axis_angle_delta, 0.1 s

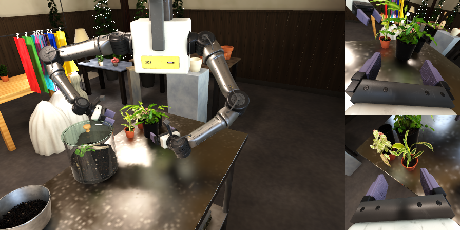R 246 -255 114, -29 80 -53, 94 33 -1, 78. L 345 42 101, -75 -65 -9, -66 76 0, 94. Base. Camera 1291 253 711, -87 -14 -47, -15 99 -2

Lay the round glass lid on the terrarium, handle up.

right position: 0.3 2.0 -4.1; rotation: 0.76 0.20 -0.62 9.7
left position: -0.1 0.0 0.0
base: 0.0 0.0 0.0
